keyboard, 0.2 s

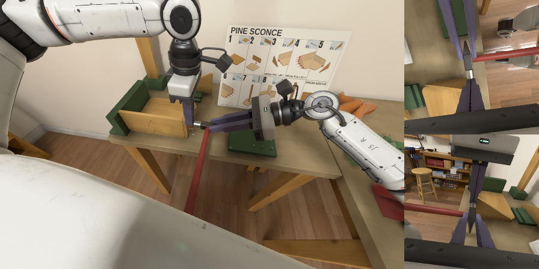R 38 322 288, -88 44 17, 19 0 98, 21. L -40 315 303, -3 100 1, -19 0 -98, 1. Base. Head 20 52. Camera 414, 0 79 62, 100 0 0

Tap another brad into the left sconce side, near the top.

R> x20 L> a1 z33
